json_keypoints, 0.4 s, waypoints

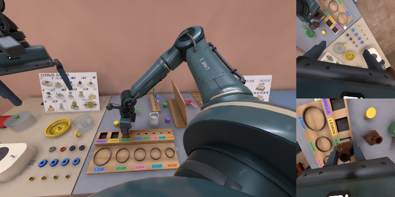R 427 -165 105, 12 17 -98, 81 -59 0, 39. L 480 27 398, 0 0 -100, 0 100 0, 110. Base. Head -40 38. Camera 96 -55 565, 61 -50 -61, -64 -77 0
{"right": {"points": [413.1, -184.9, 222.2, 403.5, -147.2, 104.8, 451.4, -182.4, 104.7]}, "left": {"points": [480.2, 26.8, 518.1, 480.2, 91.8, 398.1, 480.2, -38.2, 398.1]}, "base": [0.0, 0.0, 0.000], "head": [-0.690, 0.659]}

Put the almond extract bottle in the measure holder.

{"right": {"points": [414.2, -184.7, 216.0, 420.6, -158.2, 98.7, 437.7, -171.0, 98.7]}, "left": {"points": [480.0, 26.8, 518.1, 480.0, 91.8, 398.1, 480.0, -38.2, 398.1]}, "base": [-0.1, 0.0, 0.000], "head": [-0.689, 0.659]}
